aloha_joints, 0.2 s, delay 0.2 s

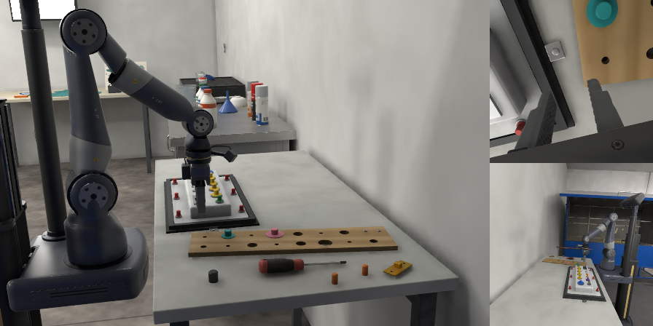R joints -11 8 119 1 54 12, 323 56 82, -1 1 -100, -2 -100 -1, 36. Torso joints 461. Base. Camera 237 -1196 531, 16 95 -26, 99 -17 -3
[-0.198, 0.134, 2.077, 0.018, 0.936, 0.205, 0.33, 0.461, 0.000, 0.000, 0.000]

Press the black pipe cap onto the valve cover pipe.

[0.186, 0.157, 2.089, 0.002, 0.905, -0.169, 0.33, 0.461, 0.000, 0.000, 0.000]
